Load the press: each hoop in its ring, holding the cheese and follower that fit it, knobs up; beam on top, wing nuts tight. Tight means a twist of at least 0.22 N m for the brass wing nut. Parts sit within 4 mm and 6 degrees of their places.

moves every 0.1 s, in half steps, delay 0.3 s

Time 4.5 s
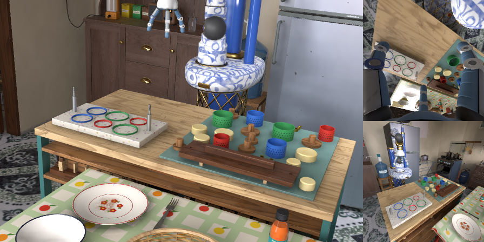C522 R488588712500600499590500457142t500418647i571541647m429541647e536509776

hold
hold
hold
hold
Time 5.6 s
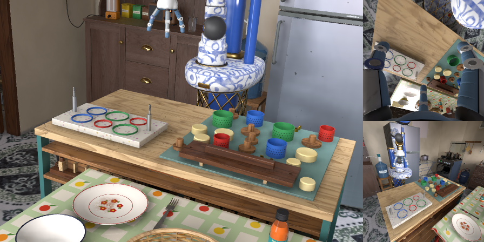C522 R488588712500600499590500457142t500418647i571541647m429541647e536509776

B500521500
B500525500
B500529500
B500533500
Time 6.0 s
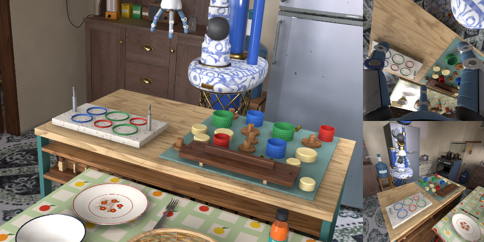C522 R492588709500600499590500457142t500418647i571541647m429541647e541509774

B500536501
B500539501
B500542500
B500544500
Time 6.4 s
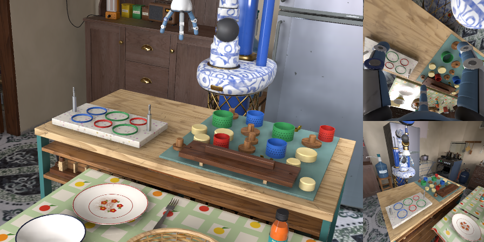C522 R504588704500600499590500457142t500418647i571541647m429541647e552509768

B500546500
B500549500
B500551500
B500552501
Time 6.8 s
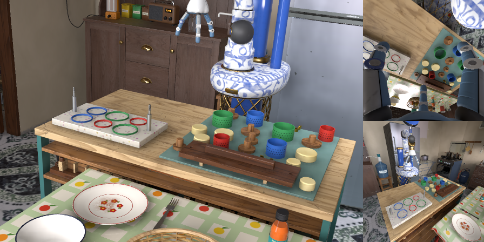C522 R521588696500600499591500458142t500418647i571541647m429541647e569509760

B500553501
B500553500
B500553500
B500554500
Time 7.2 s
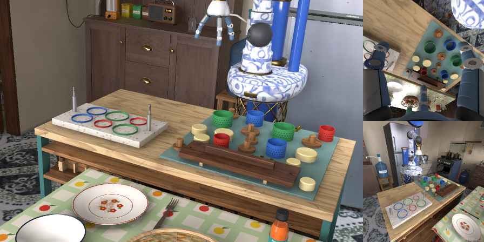C522 R541588686500600499591500458142t500418647i571541647m429541647e589509751

B500554500
B500554500
B500552501
B500550501
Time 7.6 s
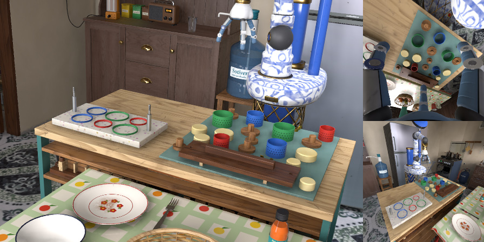C522 R562588676500600499591500458142t500418647i571541647m429541647e610509740

B500549500
B500547500
B500545500
B500542500
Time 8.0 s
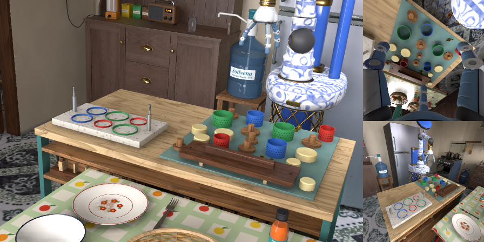C522 R583588666500600499591500458142t500418647i571541647m429541647e631509730

B500539500
B500536500
B500533500
B500530500
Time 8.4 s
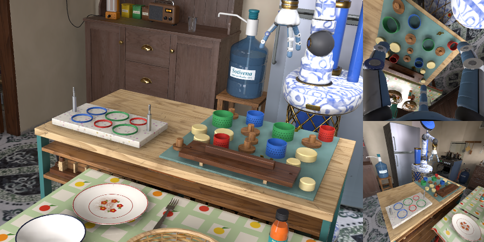C522 R602588657500600499591500458142t500418647i571541647m429541647e649509722

B500526500
B500522500
B500517501
B500513501
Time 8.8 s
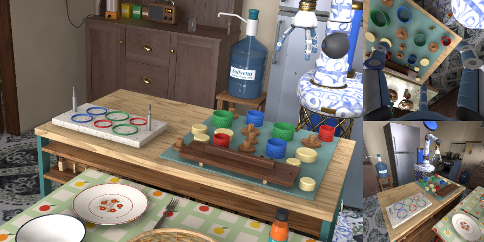C522 R615588651500600499591500458142t500418647i571541647m429541647e663509716

B500509500
B500506499
hold
hold
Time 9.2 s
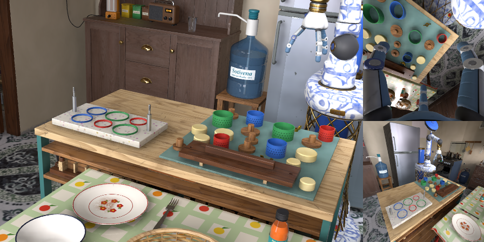C522 R623588648500600499591500458142t500418647i571541647m429541647e670509712

hold
R499512484500506500500t500505500i496498500m504498500
R497526463498510501500t500510500i491495500m509495500
R495540446498516501500t500512500i490494500m510494500
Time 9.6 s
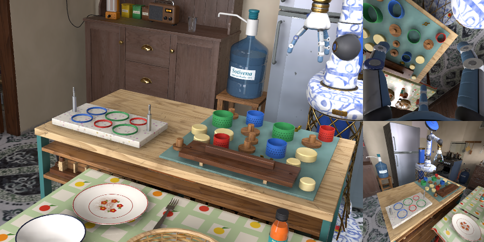C522 R624588647500600499591500458142t500418647i571541647m429541647e672509711

R493550435498520504500t500510500i491495500m509495500
R490560420498524504500t500501501i496498501m504498501
R489566408497528502500t500512502i481489502m519489502
R489570404495530503500t500498499i499499499m501499499
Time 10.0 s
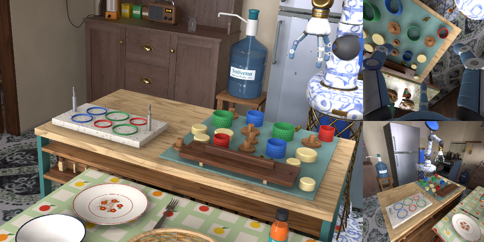C522 R623593640499600499587500451129t500427647i563536647m437536647e672510702

R492570405493530504500t500500499
R492570405493530504500t500499499i501500499m499500499
R490570403494530502500t500501499i504502499m496502499e500560406
R490572403494530502500
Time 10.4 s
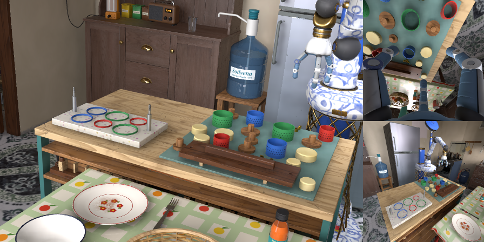C522 R621607621497600498576501435104t500436648i550529649m450529649e673516679

R490572403493530504500
R489572404492530503500
R490570403492528503500i501501500m499501500
R490570403492528503500
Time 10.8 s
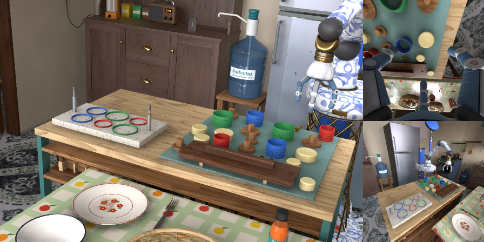C522 R619623600495600497559501419114t500434647i556532647m444532647e673530658

R490570403492530503500
R489568408492528503500
R489562416491526501500
R493552428493522500500
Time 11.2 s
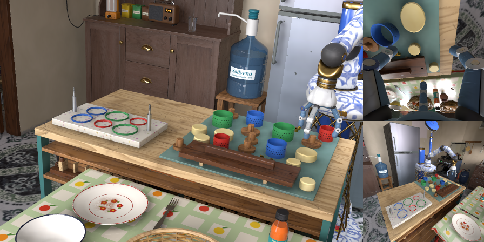C522 R617639579492600495539498408117t500434646i558533647m442533647e669548642

R493542440494518502500
R494532456494512502500
R497520471496508501500
R498510482
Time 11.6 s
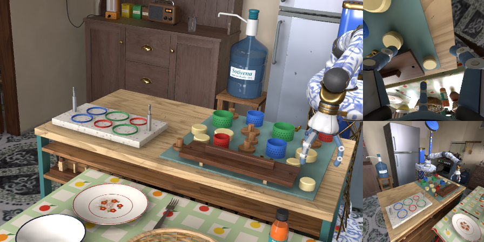C522 R615653560490599493520495402117t500434646i558533647m442533647e662571632

R499504491497502499500
R501502497
hold
hold
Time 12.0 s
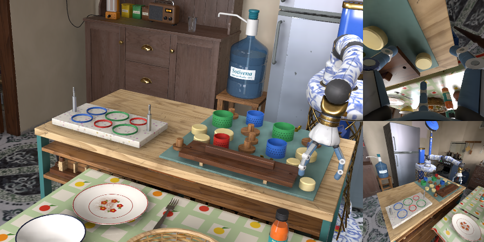C522 R614658553489599492514493401117t500434646i558533647m442533647e656584631

R501518502
R503538505501500502500
R502542503
R500532500
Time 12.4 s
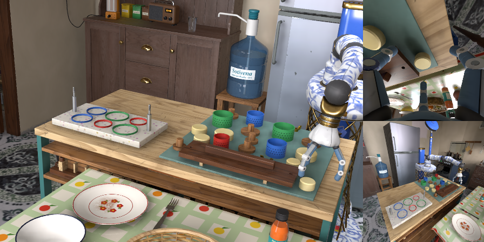C522 R614659553489599491513492401117t500434646i558533647m442533647e655584631

R500518500
hold
hold
hold
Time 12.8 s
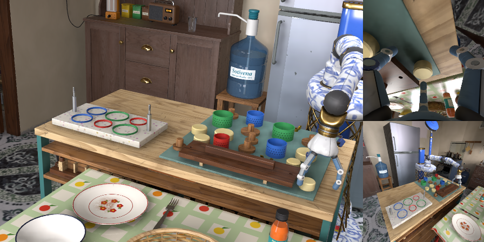C522 R614667553488599492513493401117t500434646i558533647m442533647e656588631

Rt500503500i498499500m502499500
Rt500506500i496498500m504498500
hold
Ri496497500m504498500
Ri496497500m504497500
Ri496497500m504497500
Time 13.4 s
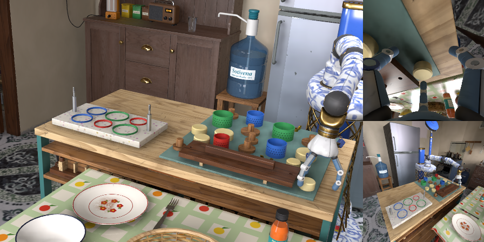C522 R615667553488599492513493401111t500438646i556532647m444532647e656589631

Rt500501500i496498500m504497500
Rt500503500i495498500m504498500
Ri495498500m505498500
Rt500504500i496498500m505498500
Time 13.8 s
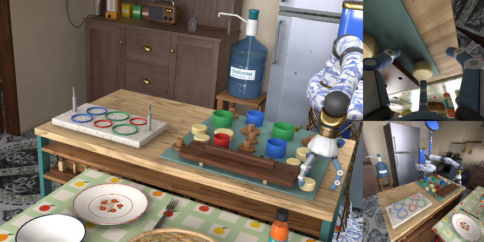C522 R615667553488599492513493401103t500440646i551529647m449529647e656589631

Rt500503500i496497500m504498500
Rt500504500i496497500m504497500
Ri496497500m504497500
Rt500503500i496498500m504497500
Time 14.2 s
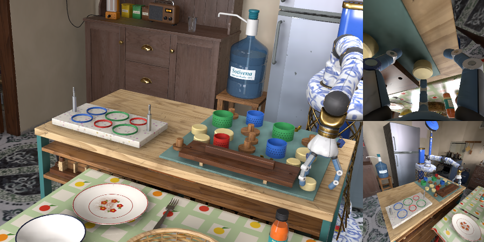C522 R615667553488599492513493401094t500443646i546527647m453527647e656589631

Rt500504500i496498500m504498500
Rt500505500i496498500m504498500
Rt500505500i496498500m504498500
Rt500505500i496498500m504498500
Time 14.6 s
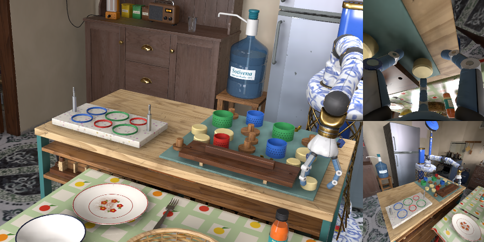C522 R615667553488599492513493401085t500447646i542524647m457524647e656589631

Rt500505500i496498500m504498500
Rt500505500i496497500m504497500
Rt500505500i496497500m504497500
Rt500505500i496497500m504497500
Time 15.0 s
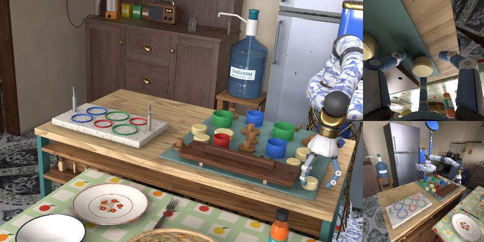C522 R615667553488599492513493401075t500453646i538522647m461522647e656589631

Rt500504500i495498500m505498500
Rt500504500i495498500m505498500
Rt500504500i495498500m505498500
Rt500504500i496497500m504497500
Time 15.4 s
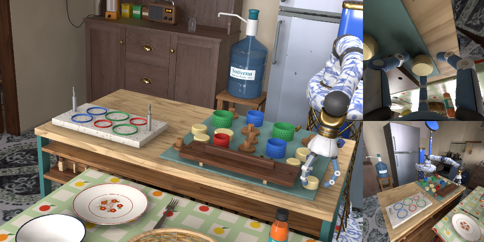C522 R615667553488599492513493401064t500459646i534519647m465520647e656589631

Rt500504500i496497500m504497500
Rt500504500i496497500m504497500
Rt500504500i496498500m505497500
Rt500504500i496498500m505498500
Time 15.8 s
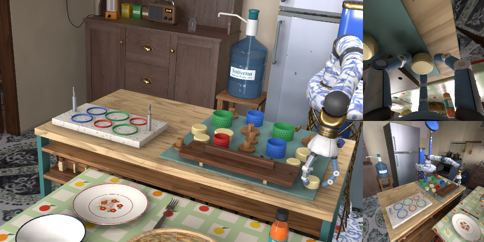C522 R615667553488599492513493401053t500463646i528516647m470517647e656589631

Rt500499500i496498500m501500500
Rt500501500i498499499m503498499
Rt500505498i493496497m507495497
Rt500510497i489494495m512493495
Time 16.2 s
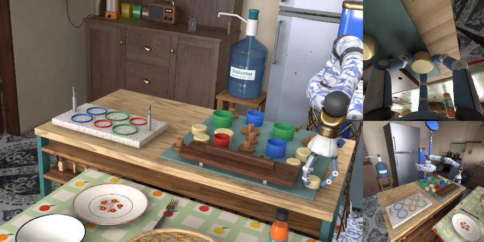C522 R615667553488599492513493401045t500467647i525514647m474516647e656589631

R498496501t500511497i488493495m513492495
R500478500
R500454500
R501428502
R501410502
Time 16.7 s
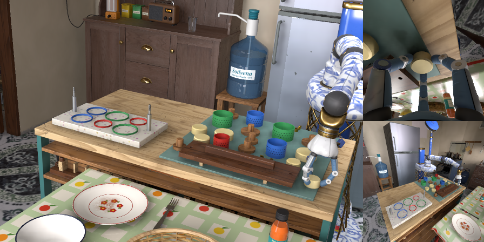C522 R614667553488599492513493401043t500468646i523513646m475515646e656588631

R501408502
R500416500500502500500
R500432500
R500448500
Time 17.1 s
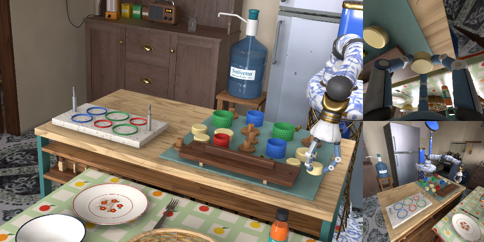C522 R615652553488599491513493401043t500468646i523513646m475514646e657580632

R498472501
hold
hold
hold
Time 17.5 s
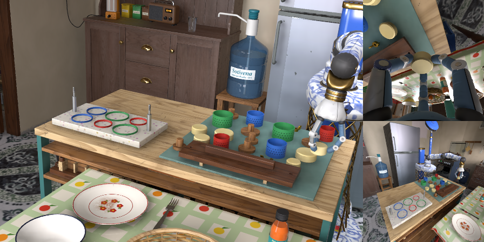C522 R615637553488599491512493401043t500468646i523513646m475514646e655575633

B500499500
B500496500
B500491500
B500486500
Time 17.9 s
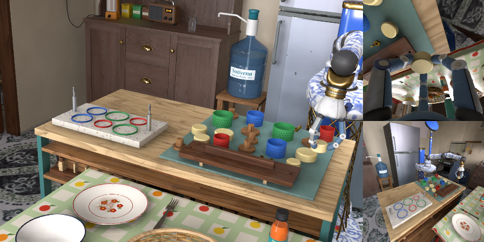C522 R614636554488599491512493401043t500468646i523513646m475514646e655574633

B500481500
B500477500
B500473500
B500468500
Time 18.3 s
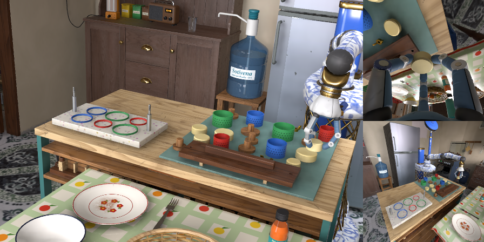C522 R610636555488599491512493401043t500468646i523513646m475514646e652575635

B500464500
Rm511492496 B500460500
B500457500
B500453500
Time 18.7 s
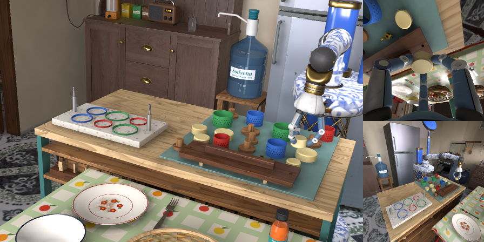C522 R599636561488599491512493401043t500468646i523513646m475514646e641575640

B500450500
B500447501
B500444501
B500442500
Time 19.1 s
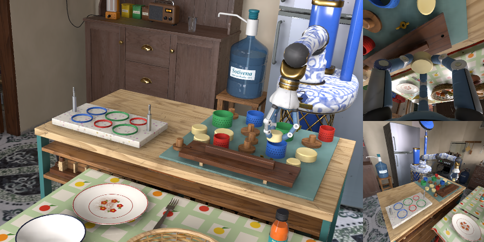C522 R581636569488599491512493401043t500468646i523513646m475514646e624575648

B500440500
B500438500
B500436500
B500436500
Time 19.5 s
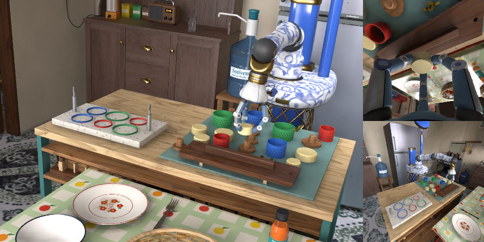C522 R558636580488599491512493401043t500468646i523513646m475514646e602575658

B500435500
B500435500
B500435500
B500435501
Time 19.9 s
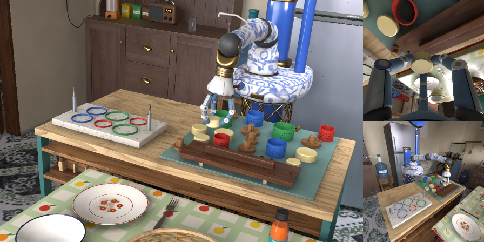C522 R533636592488599491513493401043t500468646i523513646m475514646e576575670

B500435501
B500436500
B500439500
B500440500
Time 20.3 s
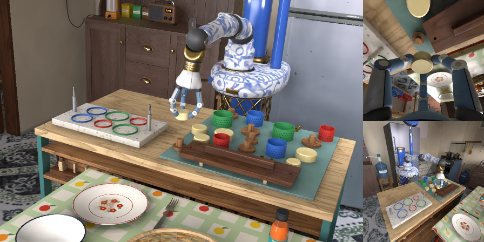C522 R507636604488599491513493401043t500468646i523513646m475514646e550575683

Rt500510497m510491496 B500442500
B500444500
B500446500
B500450500
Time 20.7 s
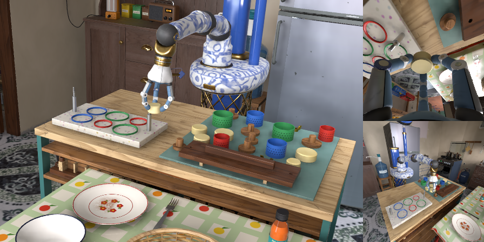C522 R482636616488599491513493401043t500468646i523513646m475514646e525575694

B500453500
B500456501
B500460501
B500464500
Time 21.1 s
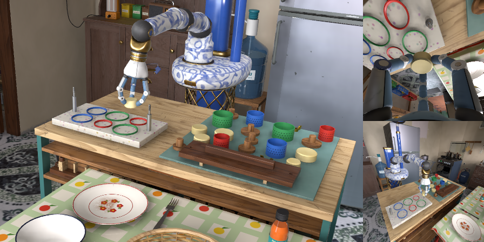C522 R461636626488599491513493401043t500468646i523513646m474514646e504575704

Ri490493496m512492496 B500468500
B500472500
B500477500
B500482500
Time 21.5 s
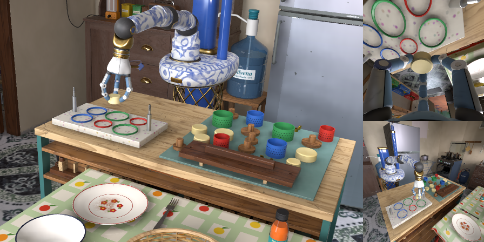C522 R445636633488599491513493401043t500468646i523513646m474514646e487575712

B500486500
B500490500
hold
hold
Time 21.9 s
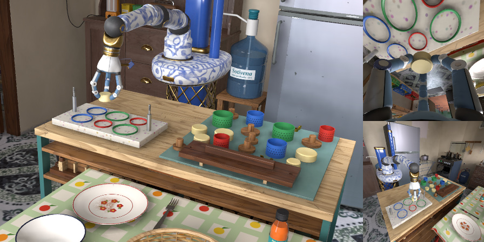C522 R437636637488599491513493401043t500468646i523513646m475514647e478575716

hold
hold
hold
hold
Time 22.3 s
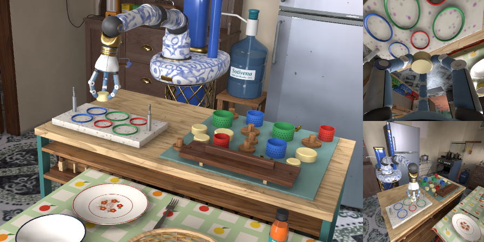C522 R435636638488599491513493401043t500468646i523513646m475514647e476575718

R500500500
R499508503500494500500
R498520504500486500500
R497530507500478500500
R497538509500472500500
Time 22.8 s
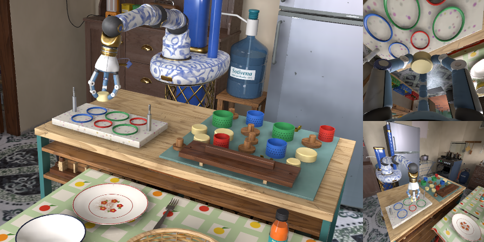C522 R435636638488599491514493401043t500468646i523513646m475514647e476575718

R498542508500468500500
R498542508500466500500
R496540508500470500500
R497534507500476500500
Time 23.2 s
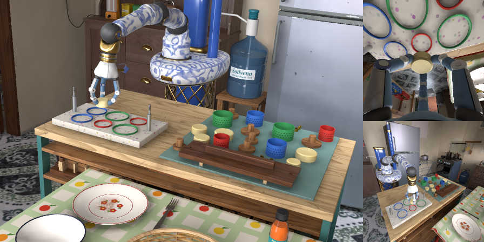C522 R435644639490599489531493405043t500468646i523513646m475514647e478572718

R498530504500486500500
R499526503500494500500
R499516503
hold
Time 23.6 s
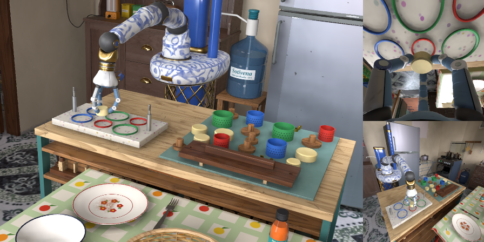C522 R434652640492599488550493414043t500468646i523513646m475514647e477572718

R500500500i491493496
hold
hold
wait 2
R503512498503500501500
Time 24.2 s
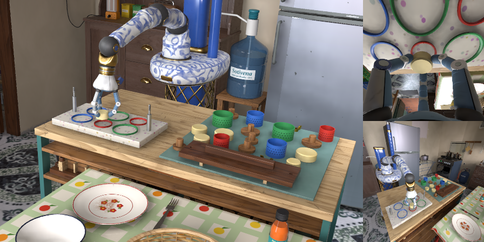C522 R434656641493599487551493414043t500467646i523512646m475514647e477573717

R505526497504500499500
R503530498504500499500
R502524499
R502512499502500499500
R500504500
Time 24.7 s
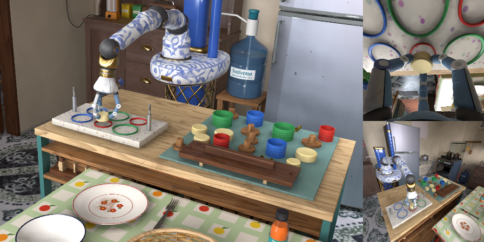C522 R435658640493599489551495414043t500467646i524512646m475514647e476577717

hold
hold
Rt500508498i493495498m508494497
R500500500t500503499i497498499m503498499
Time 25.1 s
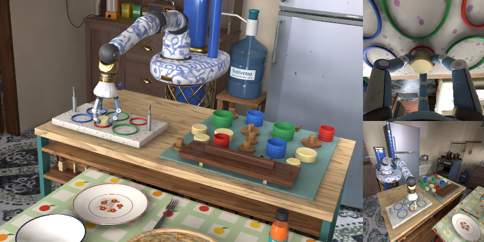C522 R435662640493599491551496414043t500467646i524512646m475514647e475581716

Rt500499500i501500500m499500500
Rt500499500i501501500m499501500
Rt500498500i501501500m498501500
Rt500498500i502501500m498501500
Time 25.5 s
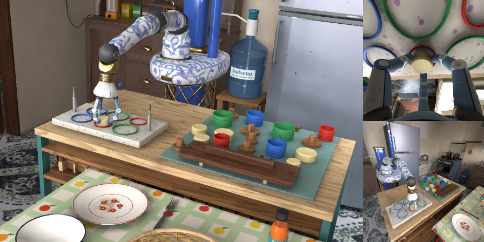C522 R435662640493599491551496414044t500467646i524513647m475514647e475581716

Rt500494500i506504500m494503500
Rt500489500i512508500m489506500
Ri512508500m489507500
Rt500495500
hold
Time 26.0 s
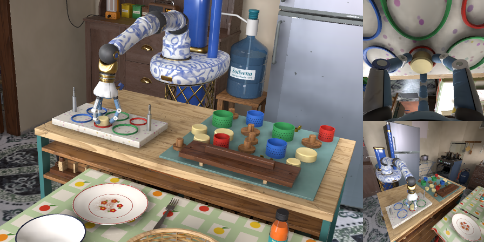C522 R435662640493599491551496414050t500463647i527514647m472516647e475581716

hold
hold
hold
hold
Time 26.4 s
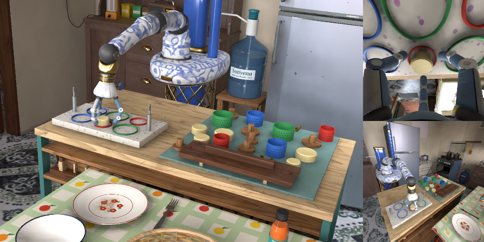C522 R435662640493599491551496414074t500455647i538522647m461522647e475581716

hold
R500496500
R500478500
R503458501
R511436502
R526424502
R555426504
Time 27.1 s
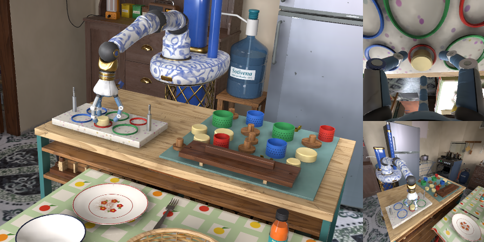C522 R435659640493599491551496414074t500455647i539522647m461523647e475580717

R587436505e573430509
R607456506500500500500
R614472506
R617480506
